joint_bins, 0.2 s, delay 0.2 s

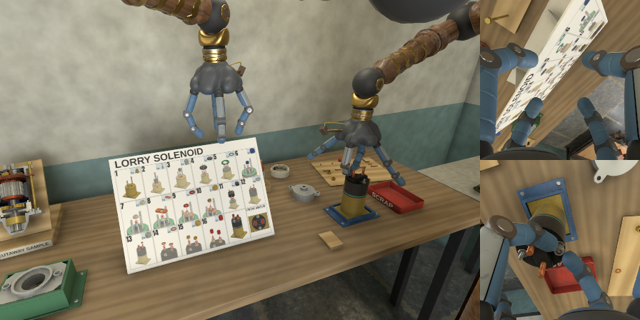R joints 29 85 -118 127 -111 68 -19, 437 -26 141, -3 5 -100, 51 -86 -5, 16, tips 0 -18 163, 144 0 159, 0 18 162, -144 0 160. L joints 78 98 -99 129 -90 78 -49, 505 384 319, 0 0 -100, -17 -99 0, 83, tips 0 51 179, 52 0 179, 0 -51 178, -52 0 179. Torso joints 456. Base. Camera -191 553 569, 86 -28 -43, -32 -95 -3

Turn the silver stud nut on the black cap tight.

127 127 128 128 126 131 138 0 128 128 127 128 128 128 128 129 127 128 128 128 128 128 128 128 128 128 128 109 128 128 128 128 128 128 128 128 128 128 128 128 128 128 128 128
